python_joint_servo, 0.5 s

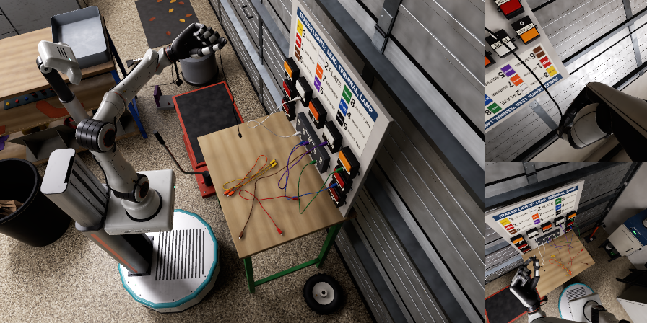R joints -70 -6 108 -140 85 -19, 477 355 699, 74 -52 42, 58 82 0, 0, tips 22 52 176, 23 81 178, 9 64 89, -14 61 80, -31 59 72. Torso joints 578. Base. Camera 557 -707 1564, -2 53 -85, 100 -5 -5
arm.servo_j([-1.215, -0.108, 1.893, -2.451, 1.485, -0.338])
arm.gripper.move(0.000)
arm.move_thumb(0.022, 0.052, 0.176)
arm.move_index(0.023, 0.081, 0.178)
arm.move_middle(0.009, 0.064, 0.089)
arm.move_ring(-0.014, 0.061, 0.080)
arm.move_little(-0.031, 0.059, 0.072)
torso.move(0.578)
base.move(0.000, 0.000, 0.000)

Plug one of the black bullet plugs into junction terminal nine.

arm.move_thumb(0.022, 0.061, 0.174)
arm.move_index(0.024, 0.073, 0.176)
arm.move_ring(-0.014, 0.061, 0.079)
arm.move_little(-0.030, 0.059, 0.072)
